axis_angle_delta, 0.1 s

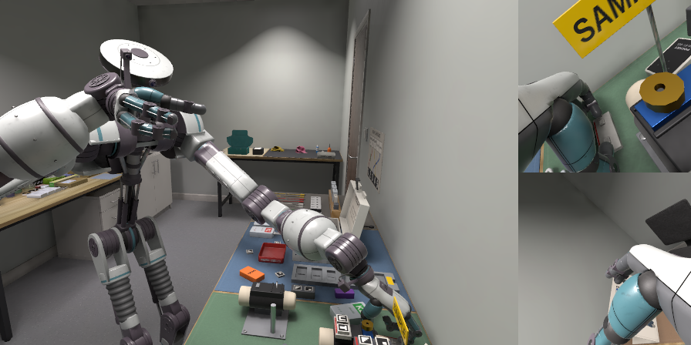R 669 -310 594, 87 46 -18, 44 -89 -13, 119, tips 21 -14 152, 30 130 154, 6 130 155. L 971 79 9, 2 1 -100, -94 -33 -2, 28, tips 24 -24 133, 25 -91 134, 8 -54 93. Base. Camera 1140 -712 626, -58 78 -22, 80 60 0

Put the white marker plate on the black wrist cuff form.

right position: 0.0 0.0 0.0
left position: -0.1 0.0 -0.3; gripper: 2.8; thumb: 0.0 -0.1 0.0; index: 0.0 0.0 0.1; middle: 0.0 0.0 -0.1
base: 0.0 0.0 0.0
